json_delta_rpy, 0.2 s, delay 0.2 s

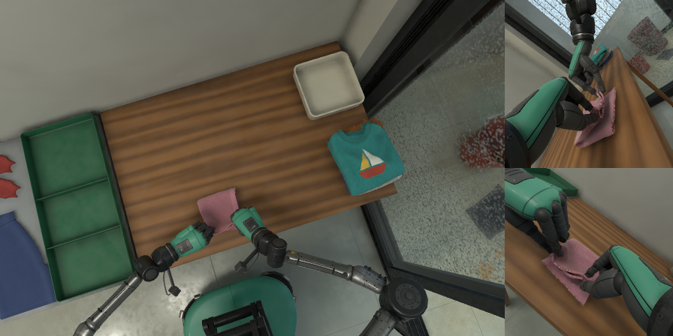R 490 -145 49, 11 24 -96, 95 24 17, 0, tips 16 36 125, 16 55 127, 6 45 64, -10 42 58, -22 41 52. L 491 -61 60, 29 -50 -81, -4 85 -53, 0, tips 16 -36 125, 16 -53 126, 7 -45 63, -10 -43 56, -22 -42 51. Base. Camera 465 -191 1164, 16 -5 -99, -32 -95 0

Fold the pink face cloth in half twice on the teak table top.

{"right": {"position": {"x": 0.8, "y": 0.8, "z": -5.4}}, "left": {"position": {"x": -0.1, "y": 1.4, "z": -6.0}, "rotation": {"roll": 0.5, "pitch": 0.0, "yaw": 0.0}}}
